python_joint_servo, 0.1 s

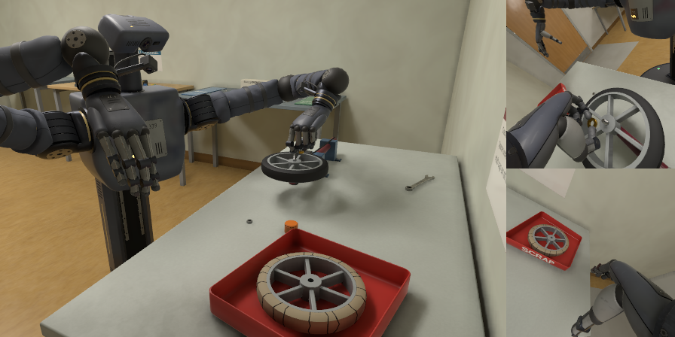R joints 126 51 -96 106 87 -84 56, 530 -210 222, 0 0 -100, 100 0 0, 96, tips 15 -12 123, 21 106 124, 4 106 125, -13 107 122, -28 104 102. L joints 120 68 -107 95 137 -81 -62, 463 288 136, 0 -5 -100, -1 100 -5, 7, tips 18 -31 106, 18 -61 108, 6 -45 64, -10 -42 58, -22 -41 52. Torso joints 500. Base. Camera 1069 -427 434, -70 62 -35, 66 75 0
right.servo_j([2.194, 0.886, -1.670, 1.856, 1.524, -1.463, 0.973])
right.gripper.move(0.096)
right.move_thumb(0.015, -0.012, 0.123)
right.move_index(0.021, 0.106, 0.124)
right.move_middle(0.004, 0.106, 0.125)
right.move_ring(-0.013, 0.107, 0.122)
right.move_little(-0.028, 0.104, 0.102)
left.servo_j([2.103, 1.181, -1.874, 1.664, 2.398, -1.409, -1.087])
left.gripper.move(0.007)
left.move_thumb(0.018, -0.031, 0.106)
left.move_index(0.018, -0.061, 0.108)
left.move_middle(0.006, -0.045, 0.064)
left.move_ring(-0.010, -0.042, 0.058)
left.move_little(-0.022, -0.041, 0.052)
torso.move(0.500)
base.move(0.000, 0.000, 0.000)

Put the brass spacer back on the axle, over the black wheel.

left.servo_j([2.105, 1.189, -1.872, 1.675, 2.397, -1.408, -1.082])
left.gripper.move(0.002)
left.move_thumb(0.018, -0.033, 0.105)
left.move_index(0.019, -0.057, 0.106)
left.move_ring(-0.010, -0.041, 0.058)
left.move_little(-0.021, -0.041, 0.052)
